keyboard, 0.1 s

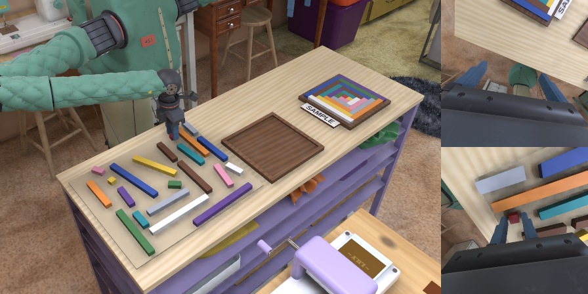R -164 954 1117, 0 100 0, 56 0 -83, 30. L 294 692 1532, 0 100 0, -64 0 -77, 110. Camera 983, 0 67 74, 100 0 0

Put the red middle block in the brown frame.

R> x15
